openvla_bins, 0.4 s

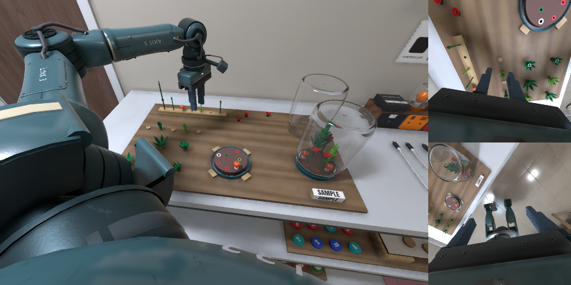R 334 -63 100, 0 72 70, 68 51 -52, 110. L -55 -131 619, 1 72 69, -50 60 -62, 34. Base. Head 47 44. Camera 1297, 0 -72 -70

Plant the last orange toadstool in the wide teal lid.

128 128 128 128 128 128 255 90 93 178 127 117 117 78 128 128 128 128 128
